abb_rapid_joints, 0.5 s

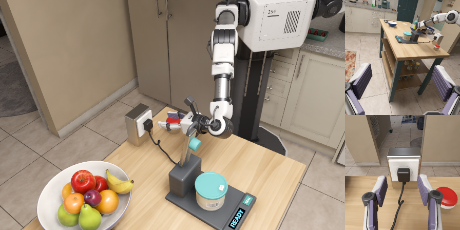R joints 101 19 48 -68 -99 -46, 545 -607 166, -63 -74 -25, -76 65 -1, 52. L joints 169 73 105 16 -51 86, 514 365 352, 40 -90 -14, -89 -42 16, 96. Torso joints 754. Camera 1371 -692 868, -77 10 -63, 16 99 -4
T_ROB_R: MoveAbsJ [100.6,19.2,47.9,-67.6,-99.2,-45.9], vmax, fine, tool0;
T_ROB_R: g_MoveTo 52.4;
T_ROB_L: MoveAbsJ [169.2,73.0,104.6,15.6,-50.9,86.5], vmax, fine, tool0;
T_ROB_L: g_MoveTo 96.0;
Set_torso [753.7];

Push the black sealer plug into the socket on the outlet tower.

T_ROB_R: MoveAbsJ [100.7,19.1,47.6,-67.7,-99.7,-46.3], vmax, fine, tool0;
T_ROB_L: MoveAbsJ [169.0,72.7,104.6,16.0,-50.9,86.1], vmax, fine, tool0;
